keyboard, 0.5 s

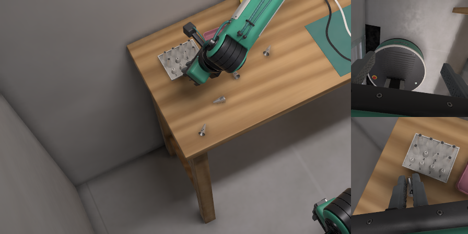R -93 1319 763, -48 82 31, 53 -1 85, 11. L 213 1257 291, 0 100 0, -43 0 90, 110. Camera 2186, -9 90 43, 100 10 0

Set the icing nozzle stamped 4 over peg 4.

R> d1 f2 w23 i11 e9 j15 x1
